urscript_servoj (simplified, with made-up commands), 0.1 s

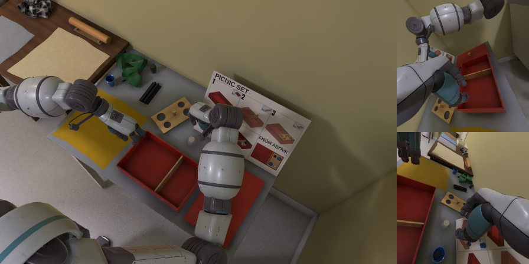R joints 41 36 -24 98 69 -82 -39, 660 -211 173, 0 -1 -100, 39 92 -1, 42, tips 22 25 153, 30 88 155, 6 88 154. L joints 45 39 -53 128 57 -69 -4, 461 -26 200, 3 -7 -100, -30 95 -8, 20, tips 22 -37 153, 30 -78 154, 6 -78 155. Torso joints 555. Base. Camera 162 -506 1287, 38 23 -90, 54 -84 1
right: servoj([0.7077, 0.6341, -0.4157, 1.7124, 1.2084, -1.4360, -0.6777])
right: rq_move(165)
right: set_thumb([0.022, 0.025, 0.153])
right: set_index([0.030, 0.088, 0.155])
right: set_middle([0.006, 0.088, 0.154])
left: servoj([0.7926, 0.6781, -0.9253, 2.2330, 0.9960, -1.1988, -0.0662])
left: rq_move(212)
left: set_thumb([0.022, -0.037, 0.153])
left: set_index([0.030, -0.078, 0.154])
left: set_middle([0.006, -0.078, 0.155])
set_torso([0.555])
set_base([0.000, 0.000, 0.0000])

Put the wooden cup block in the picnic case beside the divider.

right: servoj([0.7860, 0.5436, -0.5014, 1.6044, 1.2251, -1.4585, -0.8147])
right: rq_move(203)
right: set_thumb([0.022, 0.034, 0.152])
right: set_index([0.030, 0.084, 0.153])
right: set_middle([0.006, 0.086, 0.154])
left: servoj([0.7374, 0.7936, -0.8456, 2.3032, 0.9836, -1.1679, 0.0262])
left: rq_move(211)
set_base([0.000, 0.000, -0.0002])
